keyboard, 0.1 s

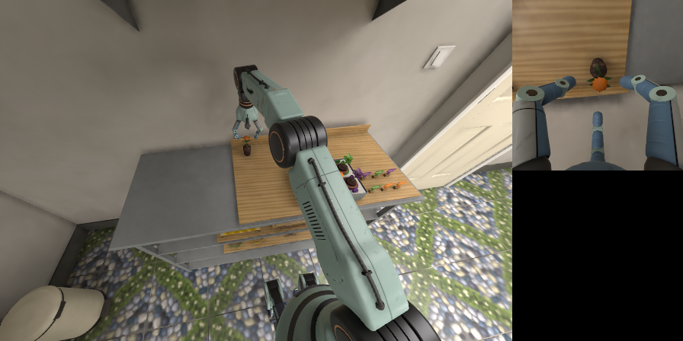R -42 519 623, -3 100 6, -90 -6 43, 75, tips 0 -45 146, 39 23 146, -40 23 146. Base. Camera 668, 0 79 61, 100 0 0

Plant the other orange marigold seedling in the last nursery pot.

> a1 f5 s1 x2 thumb 0 3 0 index -2 -1 0 middle 2 -1 0
